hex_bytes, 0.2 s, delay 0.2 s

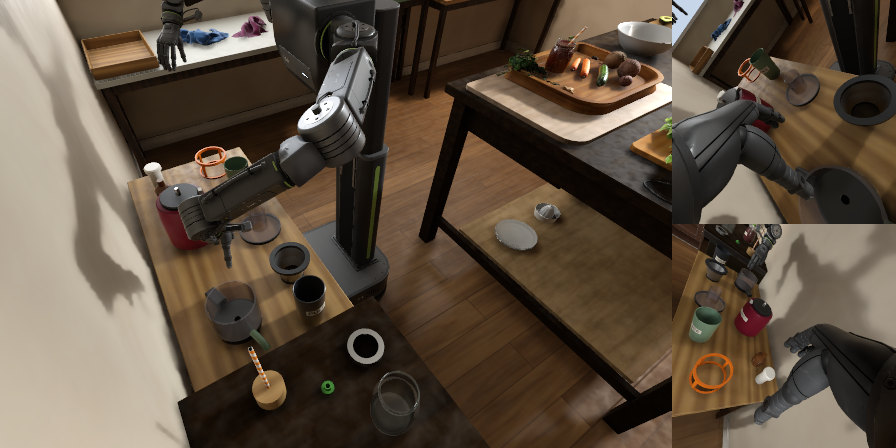R -524 519 1218, -1 99 -14, -7 -14 -99, 81, tips 13 -10 103, 18 89 104, 3 90 105, -11 90 102, -24 88 86. L -254 678 550, 4 99 -12, 22 -13 -97, 81, tips 13 11 103, 20 -89 104, 5 -90 105, -8 -33 56, -18 -33 51. Base. Camera 887, 0 73 68, 100 0 0

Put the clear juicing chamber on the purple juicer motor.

8008008008008008000008008008008008008008008008008008008008008008007F682C8027D67E9852000800800800800800800800800800800800800800800800800800800
